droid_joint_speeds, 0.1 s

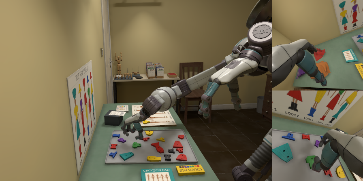R joints 81 23 -71 90 20 -97 93, 804 -51 53, 2 -2 -100, 81 -58 3, 30, tips 24 23 134, 24 93 136, 9 54 93. L joints 105 94 -59 141 70 -87 66, 499 416 403, 2 1 -100, -94 -35 -3, 119, tips 22 14 152, 30 -130 154, 6 -130 154. Torso joints 460. Base. Camera 783 1053 645, -1 -96 -26, -100 1 -2

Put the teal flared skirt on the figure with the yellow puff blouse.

[0.09, -0.74, 0.09, -0.83, -0.13, -0.42, 0.52, 0.74, 0.000, 0.000, 0.000, 0.000, 0.000, 0.000, 0.000, 0.000, 0.000, 0.01, 0.00, 0.01, 0.00, 0.01, -0.01, 0.00, 0.00, 0.000, 0.000, 0.000, 0.000, 0.000, 0.000, 0.000, 0.000, 0.000, -0.003, 0.000, 0.000, 0.00]
